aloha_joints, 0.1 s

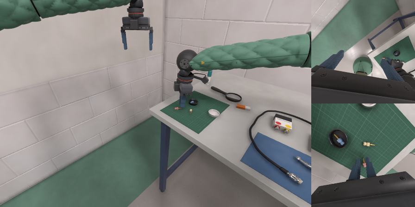R joints 112 31 -109 107 -75 77 -29, 729 -41 34, 0 0 -100, -99 -17 -1, 16. L joints 120 37 -102 87 -67 97 -131, 828 184 270, 0 0 -100, 0 -100 0, 110. Torso joints 485. Camera 151 12 412, 83 11 -55, 13 -99 0
[2.099, 0.637, -1.784, 1.517, -1.165, 1.698, -2.279, 1.00, 1.947, 0.545, -1.911, 1.865, -1.311, 1.344, -0.501, 0.15, 0.485]

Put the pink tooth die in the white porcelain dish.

[2.099, 0.637, -1.784, 1.517, -1.165, 1.698, -2.279, 1.00, 1.933, 0.541, -1.918, 1.866, -1.329, 1.339, -0.508, 0.15, 0.485]
